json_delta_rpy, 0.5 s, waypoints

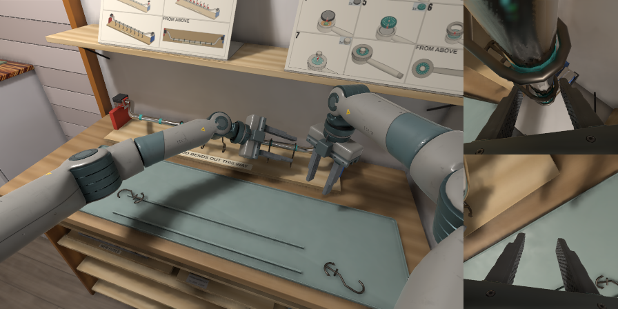R 753 -321 98, 0 0 -100, -65 -76 0, 50. L 868 -224 113, 37 -84 -39, 72 0 69, 60. Base. Camera 196 -205 599, 75 20 -63, 28 -96 3

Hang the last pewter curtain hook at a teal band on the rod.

{"right": {"position": {"x": 0.0, "y": 0.7, "z": 0.3}}, "left": {"position": {"x": -79.0, "y": 89.5, "z": 31.5}, "rotation": {"roll": 20.7, "pitch": 10.5, "yaw": -3.8}}, "base": {"forward": 0.0, "left": 0.1, "turn_left": 0.0}}
